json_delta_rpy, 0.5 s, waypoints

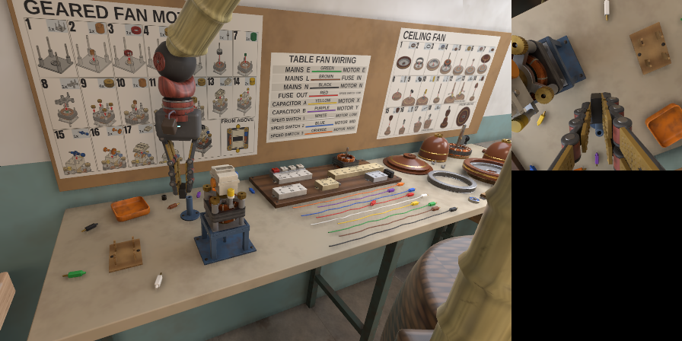R 433 537 146, 0 1 -100, -7 100 1, 14. Camera -174 368 459, 91 -1 -41, 1 -100 4

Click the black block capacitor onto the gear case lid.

{"arm": {"position": {"x": -16.1, "y": -43.0, "z": 108.0}, "rotation": {"roll": -0.6, "pitch": 0.5, "yaw": -28.5}, "grip": 0.00}}
